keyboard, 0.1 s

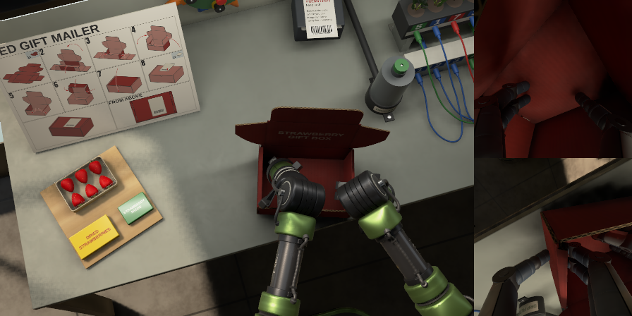R 260 1325 330, -21 93 29, -97 -23 4, 6, tips 0 -11 142, 12 12 144, -12 12 144. L 134 1344 358, 25 95 16, -66 5 75, 69, tips 0 43 145, 12 -44 146, -12 -42 147. Base. Camera 2168, 0 95 30, 100 0 0

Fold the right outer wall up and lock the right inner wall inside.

R> x6 middle 0 3 2 L> a4 r14 k1 q1 l1 x1 thumb 0 -2 0 index 0 2 0 middle 0 1 0
